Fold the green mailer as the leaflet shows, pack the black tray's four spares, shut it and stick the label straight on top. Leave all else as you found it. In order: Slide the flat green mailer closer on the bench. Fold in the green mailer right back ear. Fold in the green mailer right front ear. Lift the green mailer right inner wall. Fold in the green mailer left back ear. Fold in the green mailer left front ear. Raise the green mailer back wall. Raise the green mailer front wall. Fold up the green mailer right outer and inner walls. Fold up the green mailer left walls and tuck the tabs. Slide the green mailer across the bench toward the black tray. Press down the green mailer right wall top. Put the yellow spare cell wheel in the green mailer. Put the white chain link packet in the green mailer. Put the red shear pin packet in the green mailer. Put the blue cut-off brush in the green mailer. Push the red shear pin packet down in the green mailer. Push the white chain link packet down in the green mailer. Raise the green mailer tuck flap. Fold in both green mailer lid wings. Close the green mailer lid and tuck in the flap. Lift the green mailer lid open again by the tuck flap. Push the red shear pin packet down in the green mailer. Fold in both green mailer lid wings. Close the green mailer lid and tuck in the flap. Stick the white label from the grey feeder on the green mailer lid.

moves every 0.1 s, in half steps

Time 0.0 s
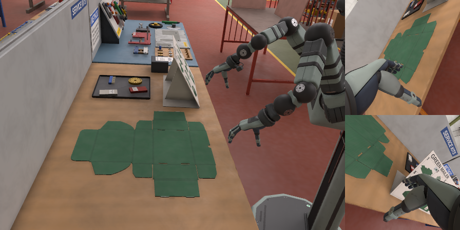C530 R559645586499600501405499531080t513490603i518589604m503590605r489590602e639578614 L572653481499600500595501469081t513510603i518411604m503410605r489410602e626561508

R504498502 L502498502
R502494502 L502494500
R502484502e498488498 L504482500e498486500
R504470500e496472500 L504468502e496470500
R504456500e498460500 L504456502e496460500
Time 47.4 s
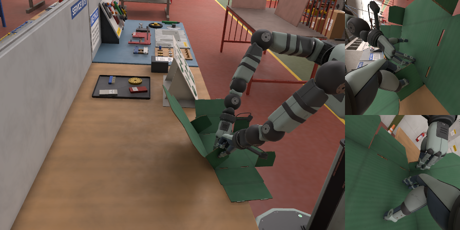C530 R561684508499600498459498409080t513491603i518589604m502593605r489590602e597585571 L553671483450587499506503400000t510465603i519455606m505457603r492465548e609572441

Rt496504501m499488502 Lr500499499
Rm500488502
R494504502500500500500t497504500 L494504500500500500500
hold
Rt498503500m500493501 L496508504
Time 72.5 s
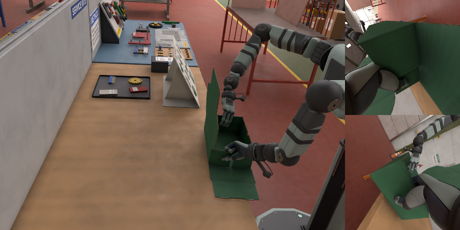C530 R567676546476595480501479402010t513529603i518551605m503552605r490554601e613587617 L557675484416554500500501400000t509467604i519458605m505457604r492464547e606585439

Rt501513495
Rt501514495i499485495r500499500
Rt502515494m501493497
R502496504t502516494i499484494
R502494508t502517493m500493497r500498500
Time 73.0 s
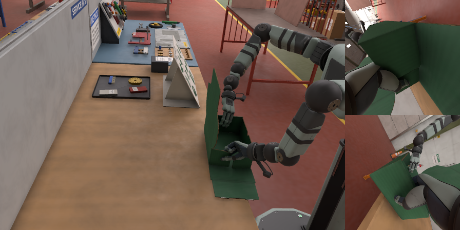C530 R567676546476595480501479402008t513530603i518550605m504551605r490553601e613587617 L557675484416554500500501400000t509467604i519458605m505457604r492464547e606585439

R502494508t502519492i498483493m500491497
Ri499483493m500491497r500498500
Rt502519492r500498500
Rt502520491i498482492
Rt502522490r500497499
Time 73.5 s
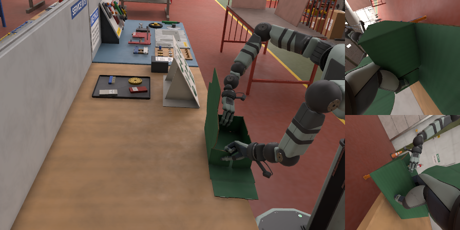C530 R567676547476595480501480402004t514531603i522547605m504548605r490551601e613587618 L556675485416554500500501400000t509467604i519458605m505457604r492464547e606585439

R498498504500498500500t502523488i495482491m500492496 L498508496
R492498502500496500500 L496508496498498504500
R486498499500496500500t503524488i500480491m501490496 L494508494498496504500
R482498499498496500500 L492506492498496504500
R478500499498494500500t504525486i500479490m501490495r501497499 L490506491500496504500
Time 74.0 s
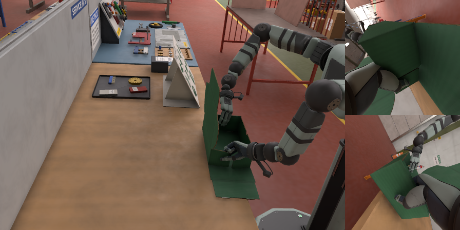C530 R564676547477595479504480402003t513532603i517547605m504548605r489551601e611587616 L556675484416554497503500400000t509467604i519458605m505457604r492464547e606585440

R480500497500494502500t504526485i500479489 L488506491500496504500t507464477i495519489
R484498497500496502500t504527485 L490504491498496504500
R488498497t504528484i500478488m499490494r500497499 L494504494498496504500
R494498500498498500500 L496504494
hold
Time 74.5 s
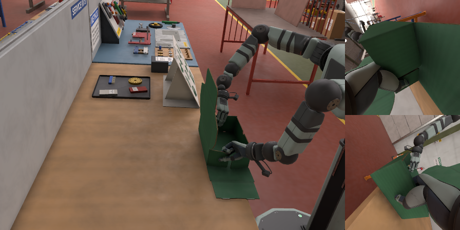C530 R560676546477595478508479402003t513532602i517547605m503548604r490550601e609588613 L554675483416554494507500400000t509467604i520459605m505457604r492464547e606585440

hold
R500498500502500502500
R496508496509504511500t504523489i500482491m502491496
R494518492517506521500t503516493i500486493m502493497r500499500e493500490
R496522492515504521500t502513495i500488495m501495498
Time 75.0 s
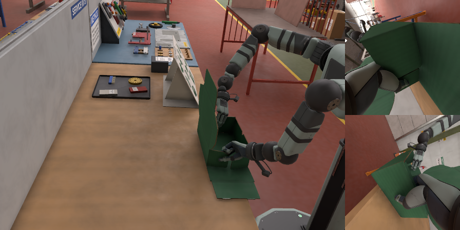C530 R559678545469594485507487401004t512531603i517546605m504548604r490550601e609587612 L554675483416554494507500400000t509467604i520459605m505457604r492464547e606585439

R498526494511504517500t502510496i500491496m500496498
R498534498507504510500t502509497i500493497m500498499
R498536500504502506500t502507498i500494498 Lm499513492
R498528500t503506499i500495499m500499500
Rt501507498
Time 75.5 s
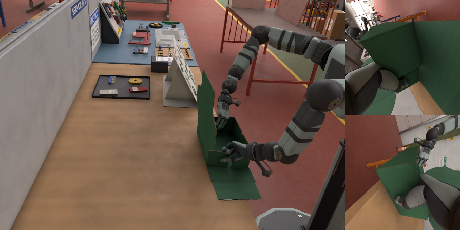C530 R558681545459591490506492400005t512528603i517546604m504547604r490549601e608589611 L554675483416555494508500400000t509467604i520459605m505457604r492464547e606585440

hold
Rt501507498r500501500
R500522502500498500500t502510498i500494498
R500520504492496502500t503518493i500490495m500496498r500499500
R500520504482492501500t504523490i499487494m500495498
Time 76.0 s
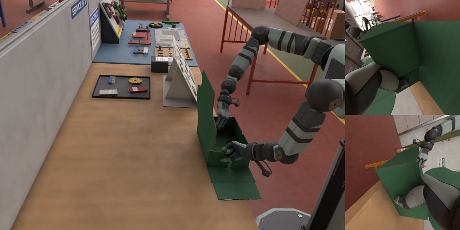C530 R558681544460591486508488401005t512528604i518544604m503546603r490549601e608590611 L554675482417555494508500400000t509467604i520459605m504457604r492464547e606585440

R500518504478490499500
R500518506478488501500t504526489i499488494m501495498r500498500
R500518508482490501500i501489495
R500520508488494501500
Rm500498499r500498500
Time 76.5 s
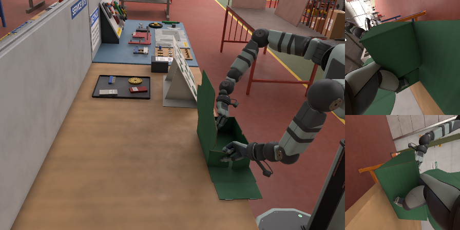C530 R558681544461589477512480403005t512524604i515541603m504543603r490547601e609593613 L555675482417555494508500400000t509467604i520459605m504457604r492464547e606585440

R500520508
hold
Rr500498499
hold
R500522506496498502500
R500524504504500500500
R502526500508502500500
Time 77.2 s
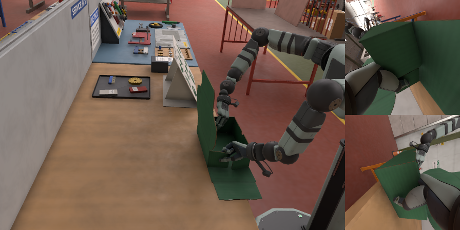C530 R558681544461590480510483402004t512526604i515542604m504544603r490545601e608591612 L555675482417555494508500400000t509467604i520459605m504457604r492464547e606585440

R502528496512504501500
R502530494514504501500t504526489
R502532494514506501500 Li494520488
R502530494510504501500
hold
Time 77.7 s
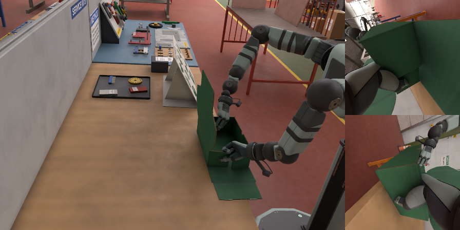C530 R558681544459591493505495400004t511527604i515543604m504544603r489546601e607588609 L555675483416554494508500400000t509467604i520459605m504457604r492464547e606585440

R502528496
hold
R502528496502498498500 L496506502t505471485i496515492m500510494e500514496
R502522496512496499500t504524490i502490495m500497499r500499500 L493506512t501489496i498505497m500504498e498512502
R502516496520494499500 L493504524t500501500i500499500m501500500e495510510
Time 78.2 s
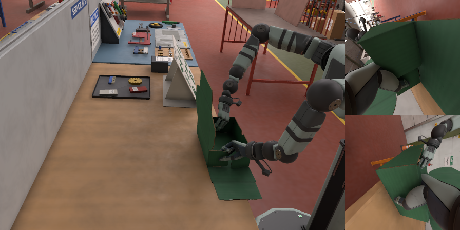C530 R558681544459591499506502400004t511527604i516543604m504544603r489545601e606586607 L554675484416554494507500400000t509469604i519458605m503457604r492464547e606585439

R502516496516496501500t504522491i501490496 L494496528m501499500e495504514
L498484526i501500500m500498500e497488512
Rt503522492m500498500 L504460526t500499500i500500499m500498500e501468514
Ri500491496 L511442519t500501499i500498499m500496500e508448508
L516432493t501504499i500492500m501493501r500501502e521438487
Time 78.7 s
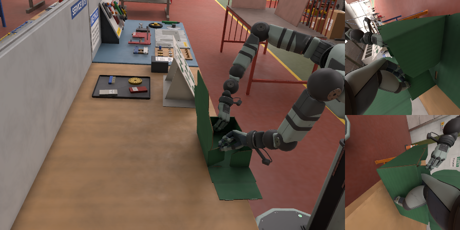C530 R558681544458591503507506400004t512527604i516543604m504544603r489545601e605584605 L555665490415553494507500400005t510472604i520454605m504454604r492464547e607578442

R502514498500500498500 L518430465t502508499i501487500m501489501r500502505
L524444433502502498500t502510500i500486500m501488501r500502506
L527464413506504496500t502511500i500488500m500487500
L523480415515508491500t501510500i499490500m500488500r500500504
L516488427523512483500t501508500i500492500
